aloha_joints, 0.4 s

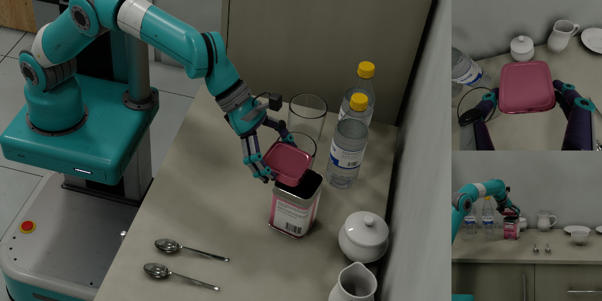R joints -67 34 58 -5 50 64, 286 573 151, 20 69 -70, 97 -26 2, 76, tips 0 -46 122, 10 44 123, -10 45 123. Torso joints 365. Camera 1118 676 990, -69 -17 -70, -27 96 4
[-1.161, 0.589, 1.018, -0.086, 0.865, 1.124, 0.72, 0.000, -0.046, 0.122, 0.010, 0.044, 0.123, -0.010, 0.045, 0.123, 0.365]

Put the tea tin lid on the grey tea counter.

[-1.103, 0.317, 1.585, 0.132, 0.498, 1.020, 0.58, 0.000, -0.031, 0.122, 0.010, 0.034, 0.124, -0.010, 0.034, 0.124, 0.365]
